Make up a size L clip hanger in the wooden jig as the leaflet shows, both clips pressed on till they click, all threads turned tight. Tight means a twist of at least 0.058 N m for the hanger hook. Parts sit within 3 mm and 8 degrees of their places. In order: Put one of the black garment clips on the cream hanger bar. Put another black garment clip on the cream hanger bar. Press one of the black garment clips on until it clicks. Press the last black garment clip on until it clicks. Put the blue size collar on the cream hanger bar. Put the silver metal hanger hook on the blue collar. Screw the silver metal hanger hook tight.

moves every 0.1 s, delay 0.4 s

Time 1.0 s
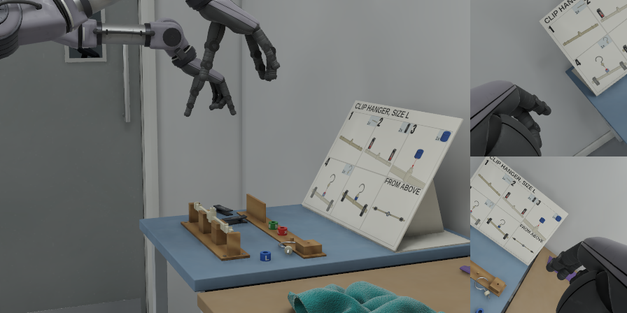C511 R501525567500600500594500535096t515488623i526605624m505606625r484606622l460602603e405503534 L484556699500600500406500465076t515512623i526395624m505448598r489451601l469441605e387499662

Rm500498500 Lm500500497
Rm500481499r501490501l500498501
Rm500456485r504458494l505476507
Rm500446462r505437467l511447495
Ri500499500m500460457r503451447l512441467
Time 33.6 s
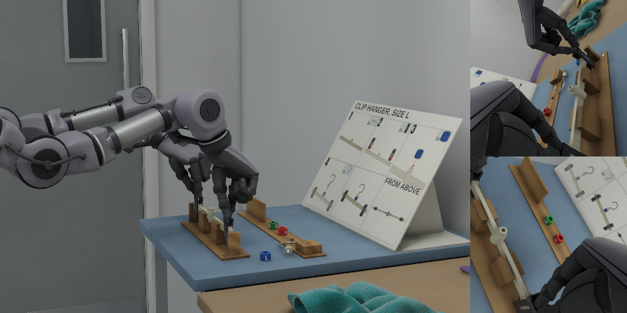C511 R497596595496597476568520571000t514542624i521550625m505544568r488541561l473538555e415560552 L479596643532595505423522560000t513457624i521448625m505456568r489459560l473461555e376557619

R492521495 L493520496i499513495m500499497l500499498
Rt505510498 L493520496t504487496r500499498l500499498
Ri500499500 Lm500499498r500499498
R491518494 L493519496499501502500
hold
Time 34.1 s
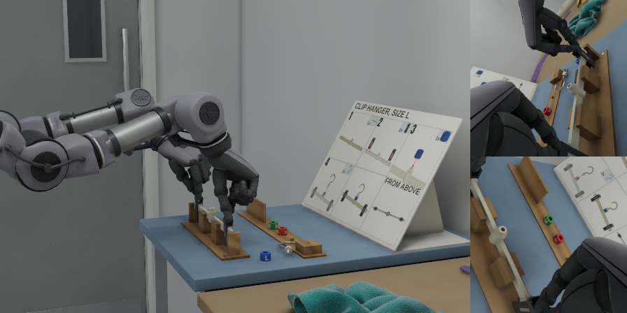C511 R498597595498597477568519571000t510540624i520543622m505544568r488541561l473538555e413562552 L479597643533594506423523559000t512455623i521449625m505456565r488458558l472461553e375559618

hold
R495507496t503505499 L497509497t502494498i499506498
R497497497t500499500i500500499 L499500499t500501500i500501500
R499491498i500499500 L500493499i500499500
R500487498501501501500i500498499 L501489500498499501500
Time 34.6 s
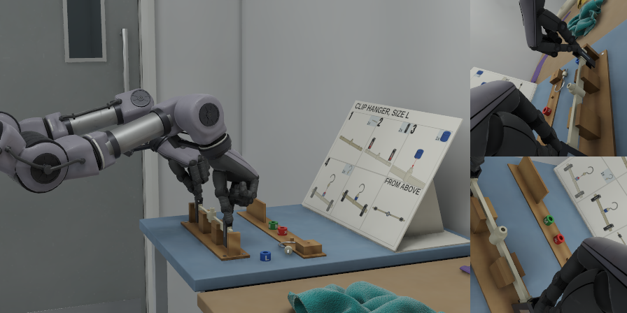C511 R498598595498597477568519571000t510540624i520542623m505544568r488541561l473538555e413562552 L479597643533594505423523559000t512455624i521450625m505455563r488457556l472460551e375559618

R501489498509507503500t503498500i501505501m500500502r500500502l500500502 L502489502490491502500t501502500i500498500m500501502r500501502l500501502
R502494497518513505500t504495500i501510502m500500504r500499503l500500503 L501494504480483504500t502507500i501494500m500501506r500502506l500501504
R501500495523516506500t504492500i501513502m500500505r500499504 L499500503475479505500t503510500i501491500r500503507l500501504
R500502495524516507500t503491500i501513501l500500502 L499502502474479505500t502510500i501492500m500500506r500502506l500501504
R500502496524516507500t502495500m500500502r500500502 L500502504473478505500m500500506r500501504l500501504
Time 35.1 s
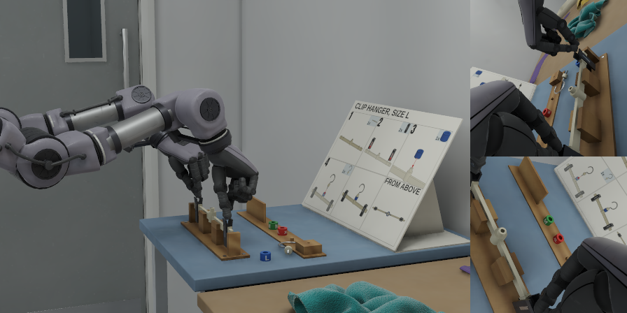C511 R497594594495597478569520570000t509538625i520545623m505544568r489541561l473538555e415560551 L479594643530595503422523557000t512457624i521448625m505455563r488457556l472460551e376556620

R501502496524516507500 L500502504474478505500r500500503l500501503
R500503496524517507500t501501500 L499503504474478506500m500500503l500501502
R500505495524517507500 L498504503474478506500
R499505496523516507500 L498504503474478505500
R499505496524517507500 L499504503473478505500
